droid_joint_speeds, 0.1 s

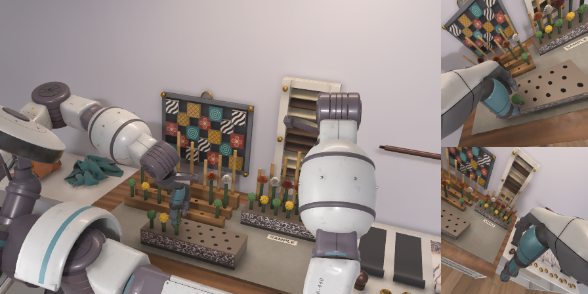R joints -32 83 115 107 95 -99 10, 488 -627 370, 0 0 -100, 100 0 0, 119, tips 21 -14 152, 30 130 154, 6 130 155. L joints 145 5 -93 116 76 -98 118, 555 -207 139, -3 0 -100, -99 -17 3, 38, tips 20 -29 153, 33 -88 155, 9 -88 154. Torso joints 284. Base. Camera -540 -725 860, 87 31 -38, 36 -93 5

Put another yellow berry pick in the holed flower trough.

[0.00, 0.00, 0.00, -0.01, 0.00, 0.00, 0.00, 0.00, 0.000, 0.000, 0.000, 0.000, 0.000, 0.000, 0.000, 0.000, 0.000, 0.14, 0.18, 0.06, -0.23, 0.09, 0.08, -0.42, 0.68, 0.000, 0.000, 0.000, 0.000, 0.000, 0.000, 0.000, 0.000, 0.000, -0.002, 0.000, 0.000, 0.00]
